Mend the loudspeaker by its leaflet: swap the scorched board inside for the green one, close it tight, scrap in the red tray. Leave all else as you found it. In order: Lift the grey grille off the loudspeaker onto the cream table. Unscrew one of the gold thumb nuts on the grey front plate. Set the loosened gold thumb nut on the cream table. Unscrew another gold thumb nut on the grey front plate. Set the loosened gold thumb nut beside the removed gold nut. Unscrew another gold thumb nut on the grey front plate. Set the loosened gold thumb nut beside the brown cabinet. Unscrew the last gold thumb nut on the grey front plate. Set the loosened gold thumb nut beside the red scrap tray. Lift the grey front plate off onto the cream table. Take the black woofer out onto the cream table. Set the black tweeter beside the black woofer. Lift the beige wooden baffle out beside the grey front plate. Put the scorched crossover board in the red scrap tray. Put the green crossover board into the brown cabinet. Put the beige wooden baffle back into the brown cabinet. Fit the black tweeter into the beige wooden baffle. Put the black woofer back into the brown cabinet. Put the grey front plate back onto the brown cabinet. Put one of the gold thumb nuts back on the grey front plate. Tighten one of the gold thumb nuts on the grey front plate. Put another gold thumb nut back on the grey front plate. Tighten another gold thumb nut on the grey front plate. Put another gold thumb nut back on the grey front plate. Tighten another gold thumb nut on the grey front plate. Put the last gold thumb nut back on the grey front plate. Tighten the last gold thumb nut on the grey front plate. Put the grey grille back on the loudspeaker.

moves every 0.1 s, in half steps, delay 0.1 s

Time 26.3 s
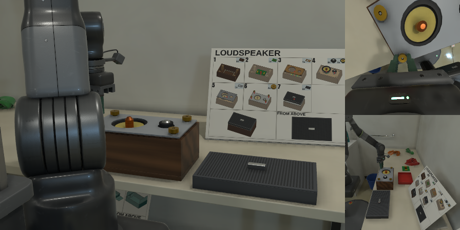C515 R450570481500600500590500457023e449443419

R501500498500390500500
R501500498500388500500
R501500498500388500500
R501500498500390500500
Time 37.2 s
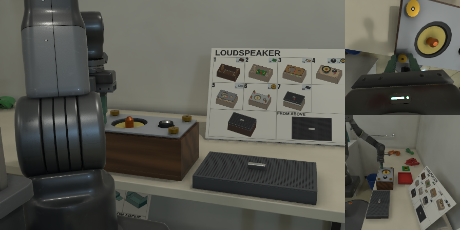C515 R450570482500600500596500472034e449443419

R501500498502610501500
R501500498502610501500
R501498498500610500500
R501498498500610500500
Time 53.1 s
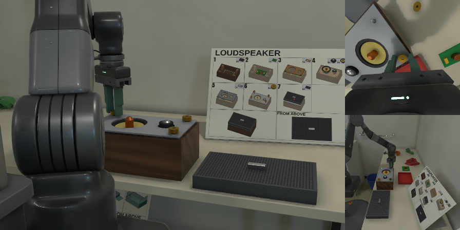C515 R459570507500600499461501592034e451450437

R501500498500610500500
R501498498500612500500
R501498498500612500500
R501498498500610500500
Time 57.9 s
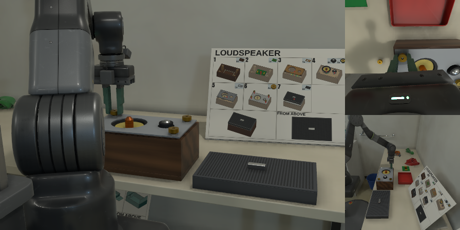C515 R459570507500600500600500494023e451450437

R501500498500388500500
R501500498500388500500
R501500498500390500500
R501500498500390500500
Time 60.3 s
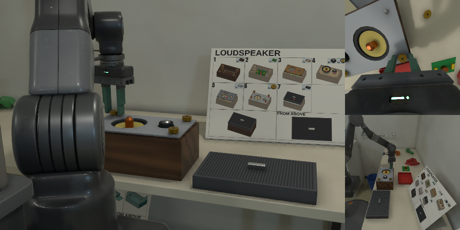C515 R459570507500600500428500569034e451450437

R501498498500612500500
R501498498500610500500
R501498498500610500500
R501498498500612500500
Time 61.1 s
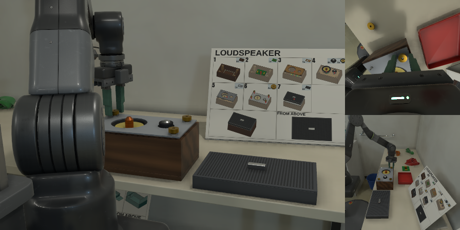C515 R459570507500600500574500567034e452450437

R501500498500610500500
R501498498500612500500
R501498498500612500500
R499498497500610500500
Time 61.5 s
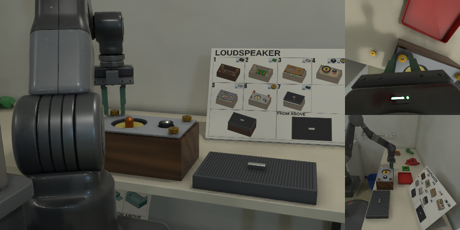C515 R459570507500600500598500481034e452450437

R499498497500610500500
R501498498500610500500
R501500498500612500500
R501500498500612500500
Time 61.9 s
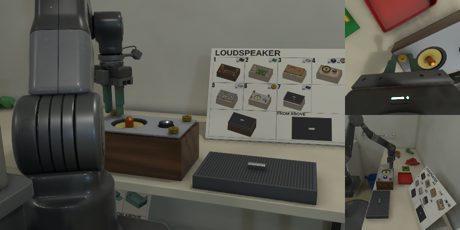C515 R459570507500600500553500415034e451450437

R501498498502610501500
R501498498502610501500
R501498496500610500500
R501498498500612500500
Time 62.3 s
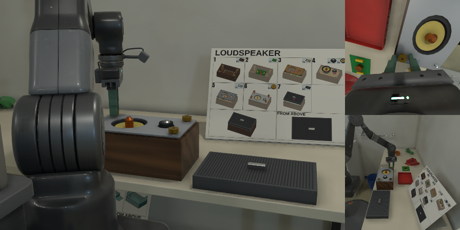C515 R459570507500600500484500401034e451450437

R501498498500612500500
R501498498500610500500
R501500498500602500500
R501500498500566500500
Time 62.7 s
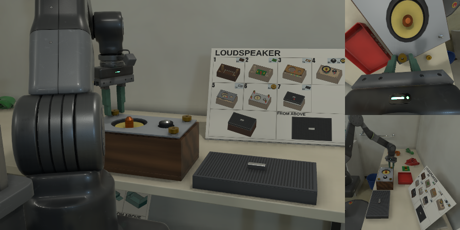C515 R459570507500600500412500452034e451450437

hold
hold
R501498498500500500466
hold
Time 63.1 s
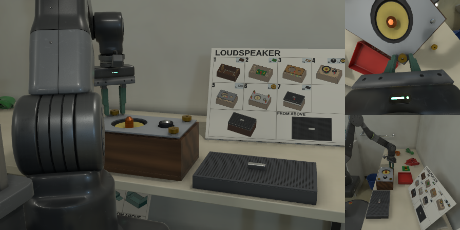C515 R459570507500600499408500462034e451450437

hold
hold
hold
hold
R501498498503454499500
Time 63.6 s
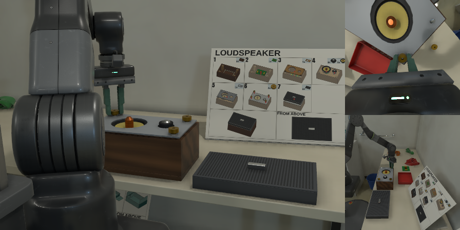C515 R459570507500600500409500459024e452450437

R501498498502408501500
R501498498500390500500
R501498498500390500500
R501498498500390500500
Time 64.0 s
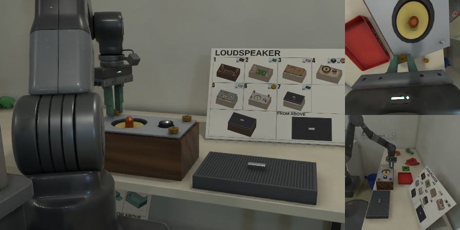C515 R459570507500600500457500410024e451450437

R501498498500388500500
R501498498500388500500
R501498498500390500500
R501498498500390500500
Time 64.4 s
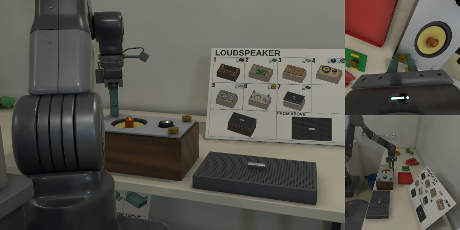C515 R459570507500600500546500411024e451450437

R499498497500388500500
R499498497500388500500
R501498498500390500500
R501498498500390500500
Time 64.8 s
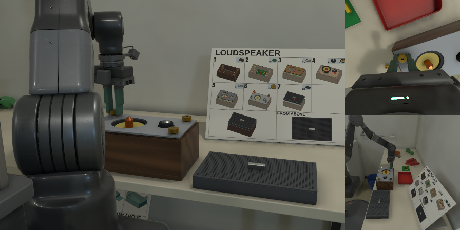C515 R459570507500600500593500464024e451450437

R501498498500388500500
R501498498500388500500
R499498497500390500500
R499498497500390500500
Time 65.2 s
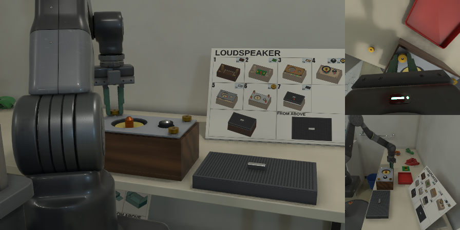C515 R459570507500600500590500544024e451450437

R499498497500388500500
R501498498500388500500
R501500498500390500500
R501500498500390500500
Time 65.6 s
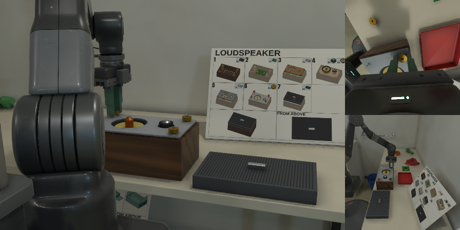C515 R459570507500600500519500598024e451450437

R501500498500388500500
R501500498500388500500
R501500498500390500500
R501500498500390500500
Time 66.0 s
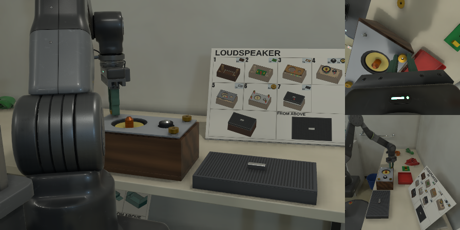C515 R459570507500600500441500581024e451450437

R501500498500390500500
R501500498500388500500
R501500498500396500515
R501500498500434500510
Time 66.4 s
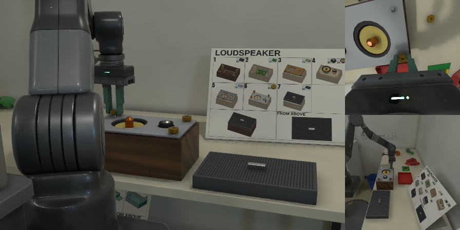C515 R459570507500600500403500523024e451450437

hold
hold
hold
R499498497500500500500
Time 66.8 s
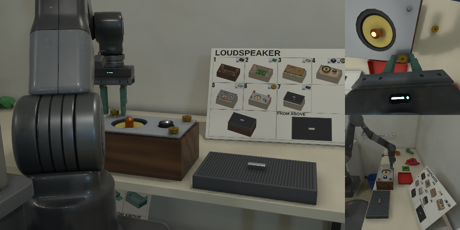C515 R459570507500600500401500513034e451450437

R499498497500508500500
R501498498500546500500
R501498498500586500500
R501498498500606500500
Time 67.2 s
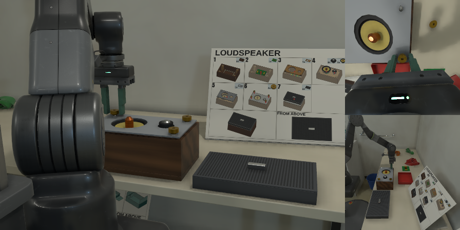C515 R459570507500600500410500544034e451450437

R501498498500610500500
R501498498500612500500
R501498498500612500500
R501498498501610498500
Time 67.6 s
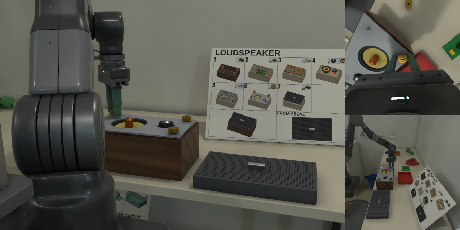C515 R459570507500600500481500598034e452450437

R501498496501610498500
R501500496500610500500
R501500498500612500500
R501498498500612500500
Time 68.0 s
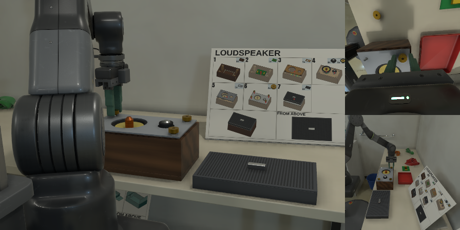C515 R459570507500600500551500586034e451450437

R499498497500610500500
R501498498500610500500
R501500498500610500500
R501498498502612501500
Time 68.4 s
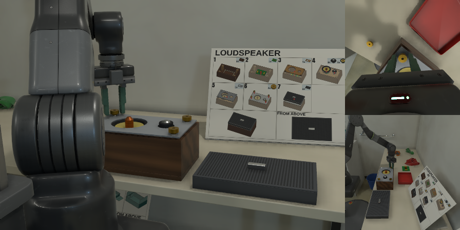C515 R459570507500600500599500512034e451450437

R501498498502612501500
R501498498500610500500
R501500498500610500500
R499498497500610500500
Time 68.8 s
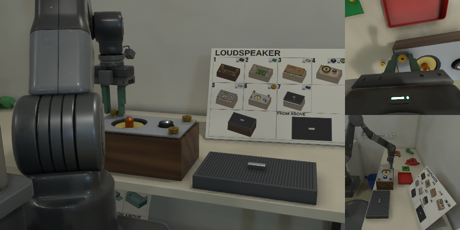C515 R459570507500600500576500435034e451450437

R499498497500612500500
R501498498500612500500
R501500498502610501500
R501498498502610501500
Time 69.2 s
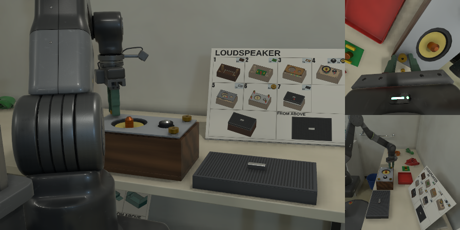C515 R459570507500600500504500400034e451450437

R501498496500610500500
R501498498500612500500
R501498498500612500500
R501498498500610500500
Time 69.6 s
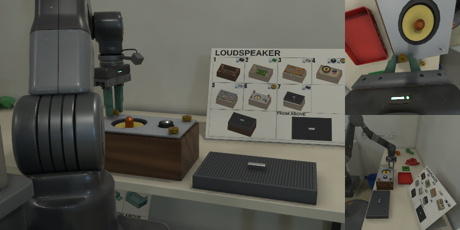C515 R459570507500600500437500422034e451450437

R501500498500602500500
R501500498502566501500
R501498498
R501498498500504500500
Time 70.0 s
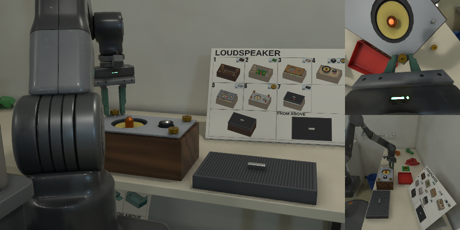C515 R459570507500600500408500462034e452450437

R501498498500500500466
hold
hold
hold
